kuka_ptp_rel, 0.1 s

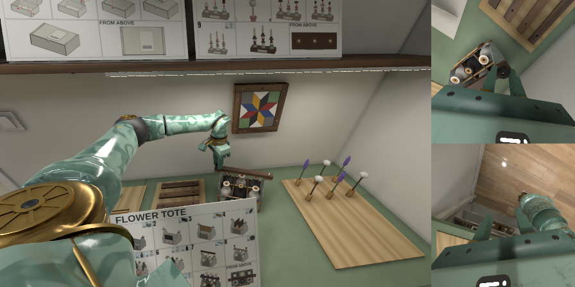R joints 70 96 -75 123 -124 97 -87, 312 -454 1041, 1 -3 -100, -100 8 -1, 48. L joints 81 58 -85 84 -127 101 -23, 498 396 1005, -1 0 -100, 30 95 0, 26. Torso joints 409. Base. Head 42 34. Camera 109 60 1465, 62 56 -56, 67 -74 0

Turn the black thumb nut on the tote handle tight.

R: PTP_REL {A1 -0.01, A2 0.00, A3 -0.02, A4 -0.06, A5 0.03, A6 -0.04, A7 -0.04}
R: GRIP(48.8)
L: PTP_REL {A1 1.02, A2 -0.09, A3 -1.50, A4 0.11, A5 0.60, A6 -0.67, A7 -11.14}
L: GRIP(0.0)
